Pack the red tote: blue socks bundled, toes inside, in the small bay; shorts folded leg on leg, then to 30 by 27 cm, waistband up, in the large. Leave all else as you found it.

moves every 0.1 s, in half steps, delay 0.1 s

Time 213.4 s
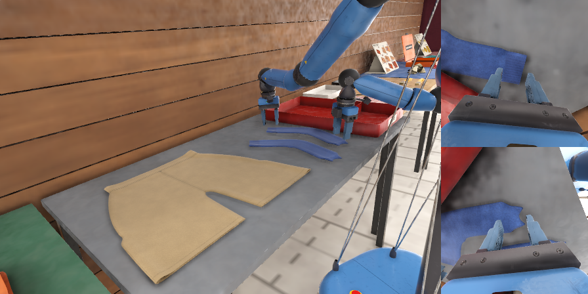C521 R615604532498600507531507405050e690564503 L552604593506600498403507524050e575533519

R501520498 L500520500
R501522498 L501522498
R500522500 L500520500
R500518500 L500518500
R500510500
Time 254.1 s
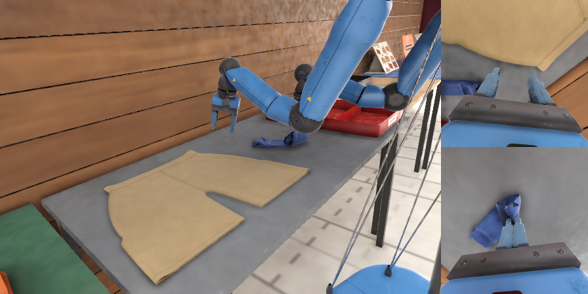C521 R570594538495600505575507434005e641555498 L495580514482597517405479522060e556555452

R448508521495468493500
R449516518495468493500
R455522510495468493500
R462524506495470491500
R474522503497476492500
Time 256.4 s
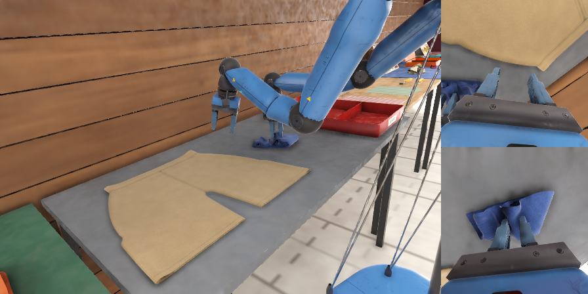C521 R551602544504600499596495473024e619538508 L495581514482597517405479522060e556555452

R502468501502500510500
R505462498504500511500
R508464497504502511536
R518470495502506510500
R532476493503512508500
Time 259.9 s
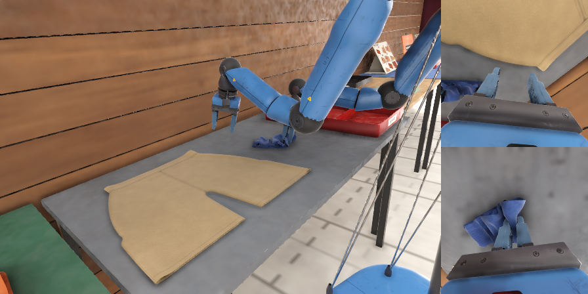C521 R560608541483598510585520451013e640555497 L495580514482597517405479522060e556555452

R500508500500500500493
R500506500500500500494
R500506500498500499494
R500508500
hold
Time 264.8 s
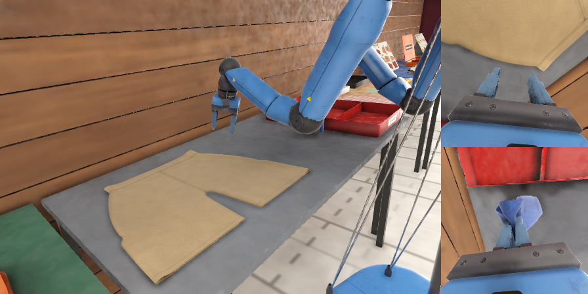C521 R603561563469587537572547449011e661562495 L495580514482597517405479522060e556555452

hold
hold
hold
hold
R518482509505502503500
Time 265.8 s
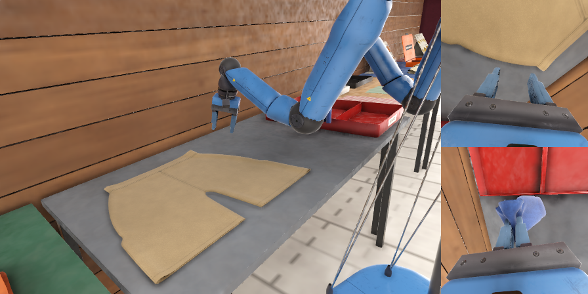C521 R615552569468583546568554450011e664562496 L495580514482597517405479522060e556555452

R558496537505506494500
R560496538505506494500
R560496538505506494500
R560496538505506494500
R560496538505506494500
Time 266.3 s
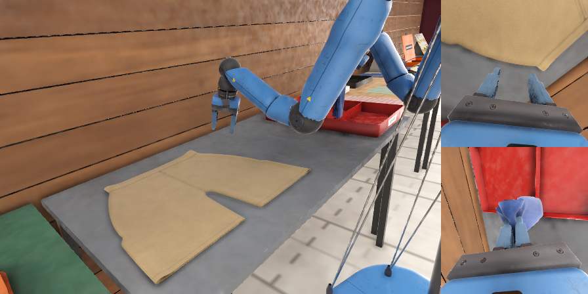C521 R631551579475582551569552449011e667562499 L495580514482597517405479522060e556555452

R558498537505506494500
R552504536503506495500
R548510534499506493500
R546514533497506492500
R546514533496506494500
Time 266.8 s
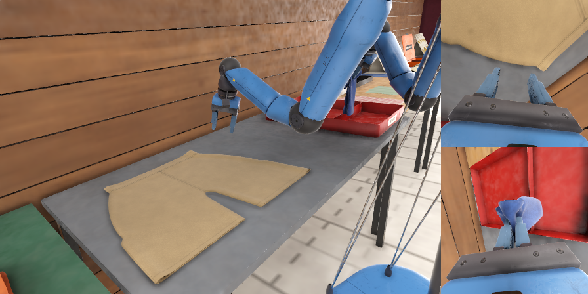C521 R646553589483584552569548446011e670561504 L495580514482597517405479522060e556555452

R546514533496506494500
R543514532496504494500
R532520522495502496500
R517524510495502497500
R511524505493502497500
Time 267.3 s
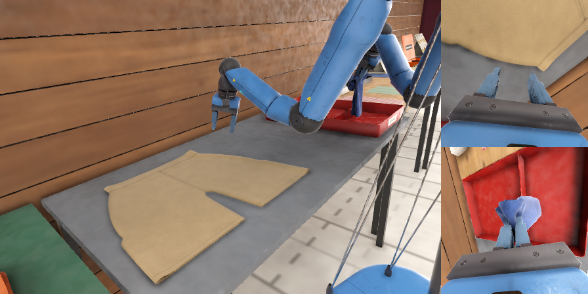C521 R655559596489587549570542442011e671560507 L495580514482597517405479522060e556555452

R509524504493502497500
R509526504493500497500
R509524504493500497500
R507514503
hold
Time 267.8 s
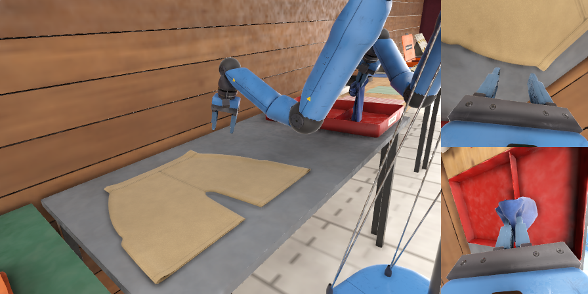C521 R658565597491590543571536439011e672559508 L495581514482597517405479522060e556555452

hold
hold
hold
hold
hold
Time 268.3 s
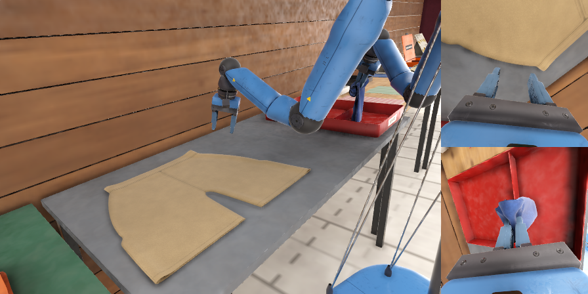C521 R658565597491590543571536439011e672559508 L495580514482597517405479522060e556555452

hold
hold
hold
hold
hold
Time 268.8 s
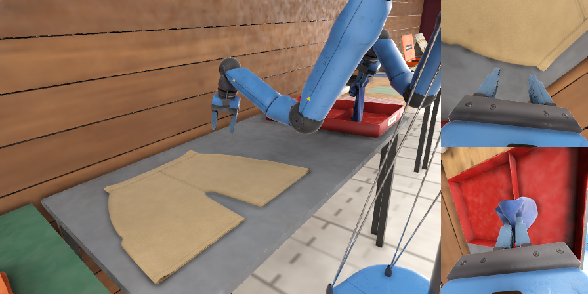C521 R658565597491590543571536439011e672559508 L495580514482597517405479522060e556555452

hold
R504512495496502498500
R510524494495502497500
R513528491494500499500
R514526489494500499500
R518528486493500497500
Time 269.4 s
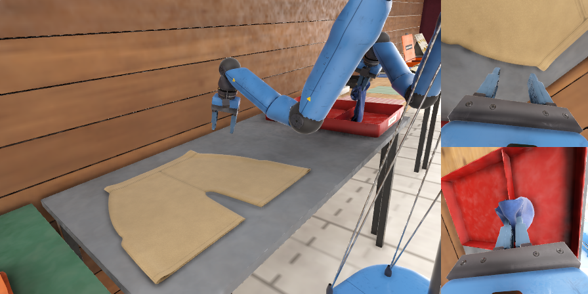C521 R660570595493592539571532437011e673560506 L495581514482597517405479522060e556555452

R523530484493500497500
R526530484493502497500
R524528483493502497500
R525528481493500497500
R527530482493500497500
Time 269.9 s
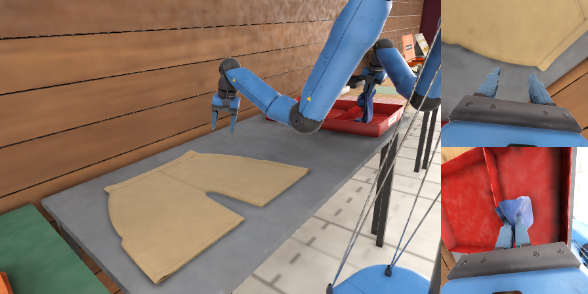C521 R667579591496594533572526435011e674561501 L495580514482597517405479522060e556555452

R527532482491502496500
R527530482491502496500
R527530482491502496500
R527530480489500495500
R527530480489500495500
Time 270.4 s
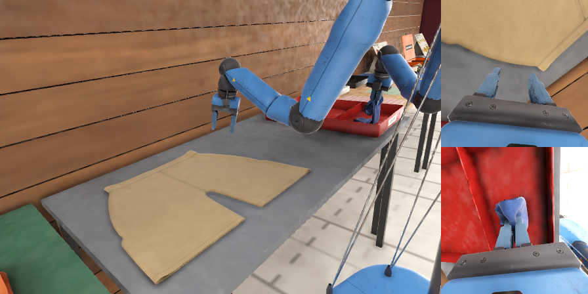C521 R674587586499597525572517433011e676562498 L495580514482597517405479522060e556555452

R526528484492502494500
R516518490
R504506495498500499500
hold
R500498500
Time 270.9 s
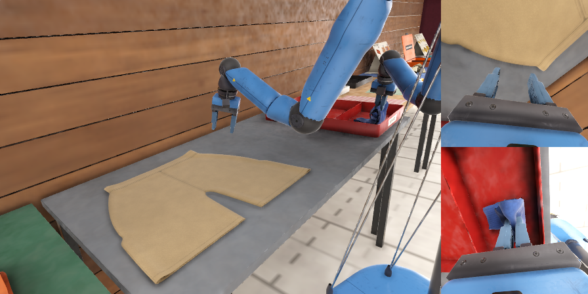C521 R677591583501598521572513432011e676563496 L495581514482597517405479522060e556555452

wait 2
R496514503494500499500
R489526508488500501500
R476518517487500500500
R466506528486500498500
R462504533486502498500
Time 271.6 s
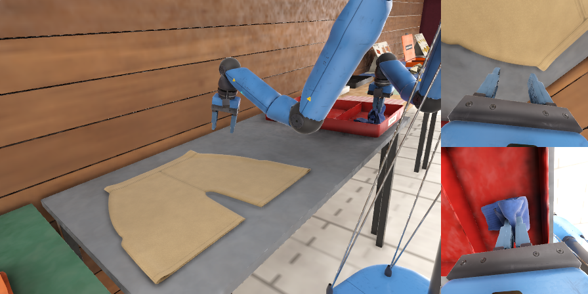C521 R674595586501599513572508431011e675561504 L495580514482597517405479522060e556555452

R463508531487502500500
R466516530487500498500
R472520526488500497500
R482518518491500496500
R491516509493500497500
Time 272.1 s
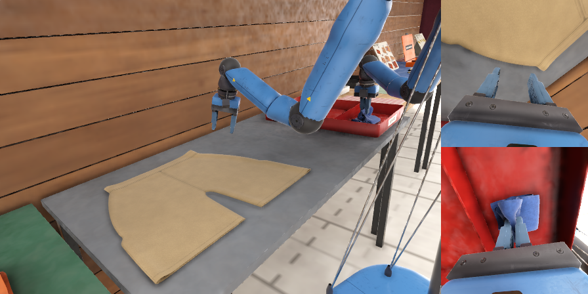C521 R665599594504600500572498431011e671556517 L495580514482597517405479522060e556555452

R493514505495500497500
R494512504495500496500
R496508503
R500504500500500500500
hold
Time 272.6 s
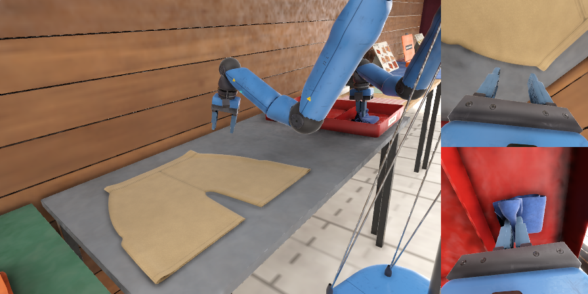C521 R663602596506600496572493431011e670555519 L495580514482597517405479522060e556555452

R502500501
hold
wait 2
R500500500500500500517
hold
hold
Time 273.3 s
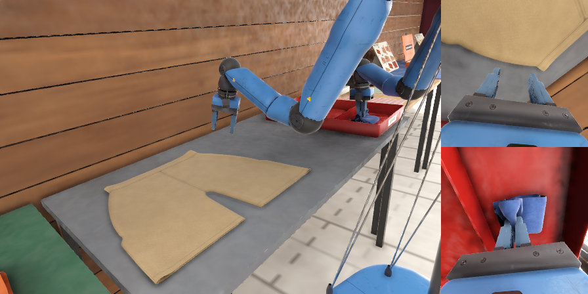C521 R663602596506600497572494431011e671555519 L495581514482597517405479522060e556555452

hold
hold
hold
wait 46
R497498501
R496494505502500501500
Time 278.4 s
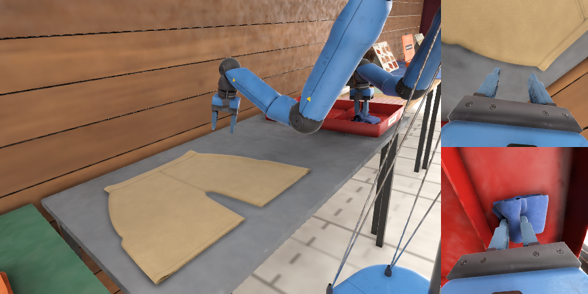C521 R663602596506600497572493431028e670554519 L495580514482597517405479522060e556555452

R492490507503500504500
R492490507505500504500
R496482505507500503500
R500466500511500505500
R501454498513500506500
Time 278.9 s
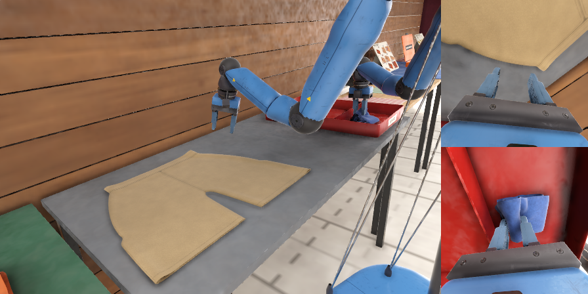C521 R662598597503600501572499431028e671555518 L495581514482597517405479522060e556555452

R502452496514500507500
R501454494515500505500
R500460491516500503500
R497462488516500503500
R496462485516500503500
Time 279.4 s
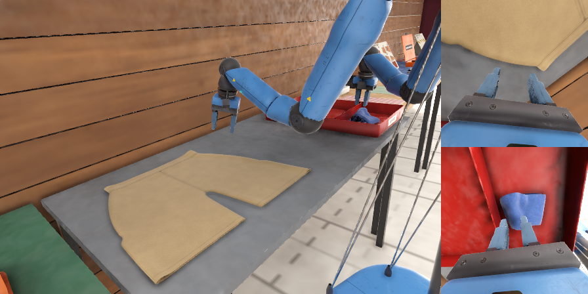C521 R662586596498599516572513432028e672558511 L495580514482597517405479522060e556555452

R496462485514500502500
R495462487514500502500
R496472489513500502500
R498488495
hold
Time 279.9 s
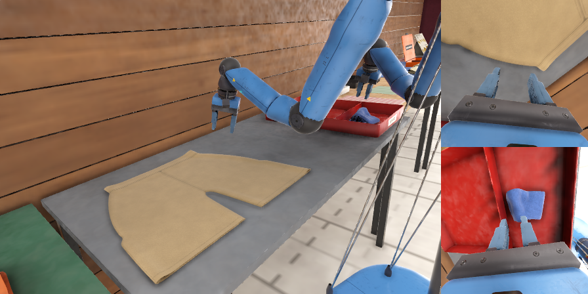C521 R661577592496596529572523434028e672560506 L495580514482597517405479522060e556555452

hold
hold
R497500507498496499514 L521500501501500498482
R493502514498492499500 L545502504502502496500
R491504518497490496500 L562502505500502496500
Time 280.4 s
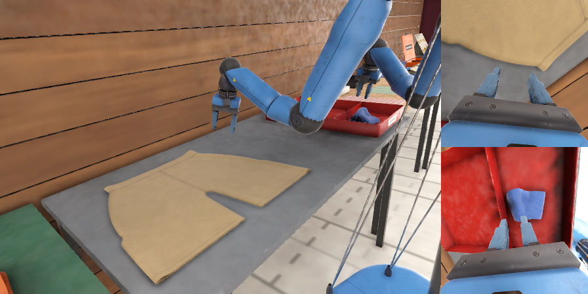C521 R660577593496596528573522435028e672559508 L498581515483597517405480522060e558556451

R490506520495490496500 L568502506500502496500
R489506523495488496500 L574504507503502495500
R488506525495488496500 L583506507502502492500
R485506526495486496500 L590504508502502492500
R484508528496484494500 L593504509502504492500
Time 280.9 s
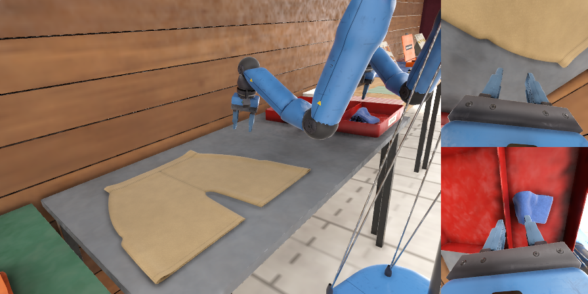C521 R657579600497597524580516443042e670556515 L519582516488598518404484524042e568560446

R483508530496484494500 L596506508502504492500
R485508531495486496500 L599506507502502492500
R485508531494484495500 L600504508502502492500
R485508531495484493500 L602504509502504492500
R483506532496484494500 L600506508502504492500
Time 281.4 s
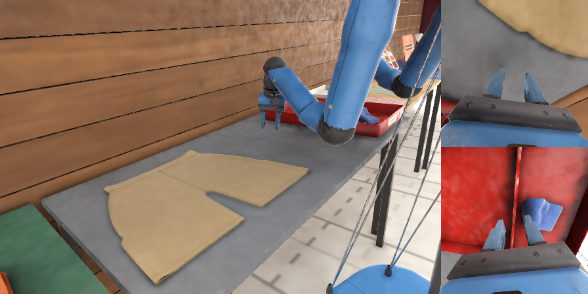C521 R653582608499598518589509455042e667551525 L546583518495598520404490526042e577562441

R483506530495484496500 L600504508503504493500
R486506529494484495500 L598504509502504492500
R486508529496486494500 L593504509502502492500
R486508529496486494500 L590506508502502492500
R485506526495486496500 L585504508502504492500
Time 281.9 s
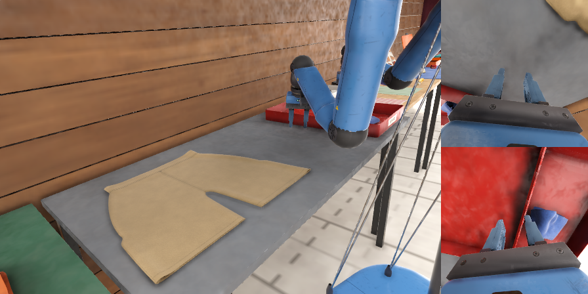C521 R649584616503599513595502469042e664544534 L573585521502598522404495529042e582563437

R486504524497488496500 L579502507
R490504522497490496500 L571504505503502495500
R491504518497490496500 L562504505503502495500
R493502514497492496500 L551502505501502494500
R497500507 L530500503
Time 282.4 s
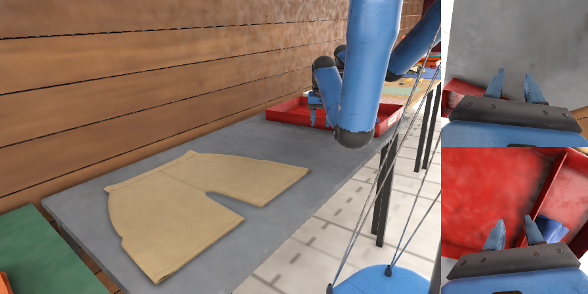C521 R646586623505599510598497479042e661538540 L592586522507597523405499531042e584563437

R498500504500498500500
hold
hold
R501498498
B501504506
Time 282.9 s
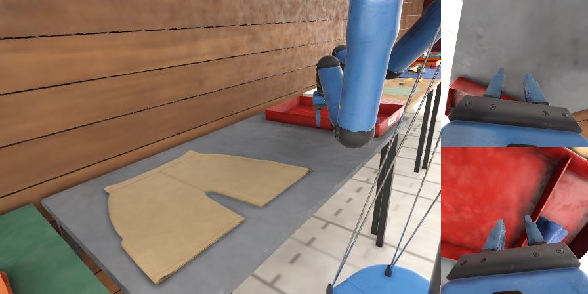C521 R645586623505599510598497481042e661538541 L595586522508597523405501531042e584563437

B501510517
B502517528
B503524539
B504531550
B503536558
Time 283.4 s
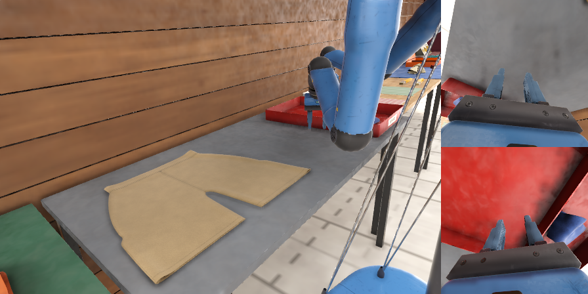C521 R619586619504599510600497491042e638538538 L578586514506597523402501522042e575563426

B503540565
B504543571
B504546575
B503547576
B503547577
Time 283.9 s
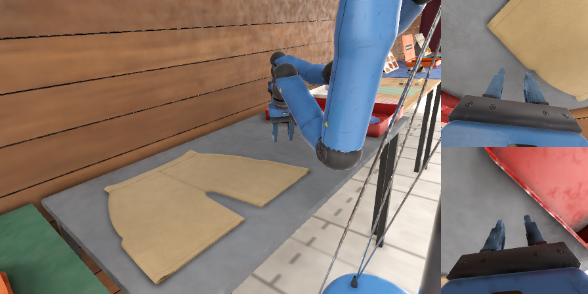C521 R550586596502599511599497517042e589538521 L539586483500597524400501495042e558563396

B504545575
B504543570
B503539564
B503535557
B503529549
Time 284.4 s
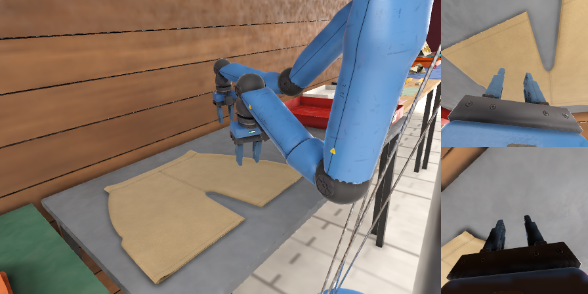C521 R489586554499599511590496543042e548538494 L508586442494597524405501469042e551563365

B503523539
B502516527
B501510515
B502505507
B505505506
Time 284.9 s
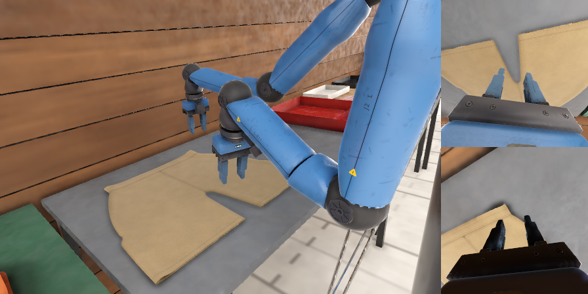C521 R468586532498599511585496552042e536538482 L500586423491597523409501459042e550563354

B511511511
B518520519
B524527525
B527532530
B530536533
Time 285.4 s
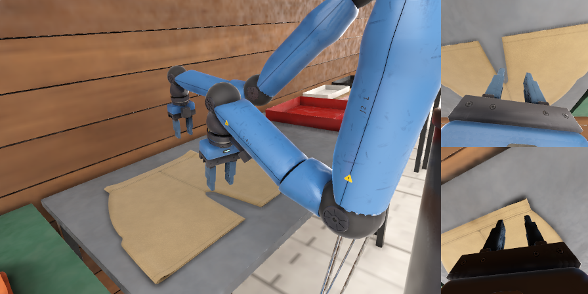C521 R449586517496599510582497558042e516538469 L487586411489597522412501453042e540563342

B532537535
B532537536
B530535534
B528532532
B525528528
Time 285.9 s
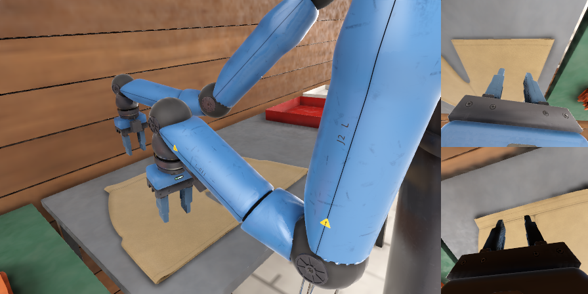C521 R411586481495599510573497568042e485538443 L463586381486597520419501441042e525563321

B520523522
B514516515
R505498504 B507508508
hold
hold
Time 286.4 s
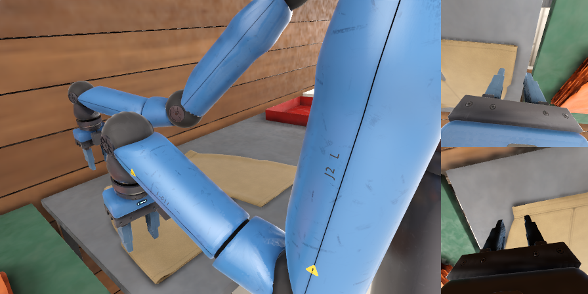C521 R395586463495599510569496572042e474538432 L453586366485597520423501437042e521563312

hold
hold
hold
R501516498499500497500 L500518500496500494500
R504532500498500495500 L505534504492500489500
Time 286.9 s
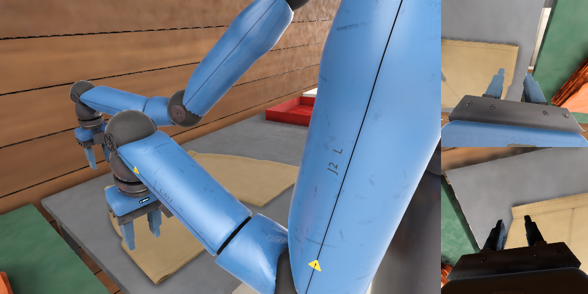C521 R396586463495599510569497572042e474538433 L454586367486597519423501437042e520563313

R505540503496502494500 L505540509491502487500
R505540503496502494500 L505538509491502487500
R505540503497500492500 L504538506489500486500
R504538500497500492500 L505538504489500486500
R504536500498500495500 L505538504491502487500
